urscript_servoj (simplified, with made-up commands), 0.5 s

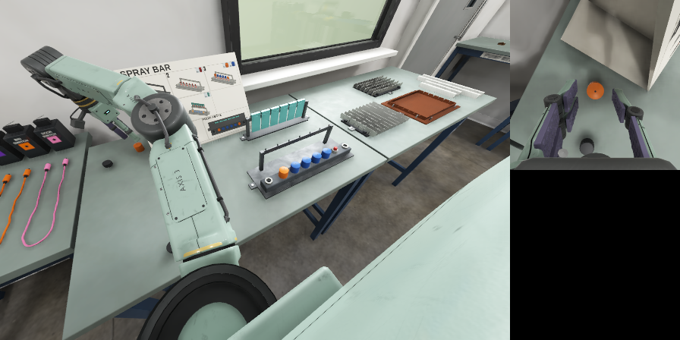R joints 12 109 -97 50 -86 99 -83, 900 101 76, 13 -22 -97, -87 -49 0, 48. Torso joints 586. Base. Camera 224 -39 454, 58 -34 -74, -50 -87 0
servoj([0.2051, 1.9056, -1.7002, 0.8661, -1.4943, 1.7240, -1.4560])
rq_move(153)
set_torso([0.586])
set_base([0.000, 0.000, 0.0000])

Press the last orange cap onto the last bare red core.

servoj([0.2334, 1.8633, -1.7142, 0.9344, -1.5102, 1.6746, -1.4109])
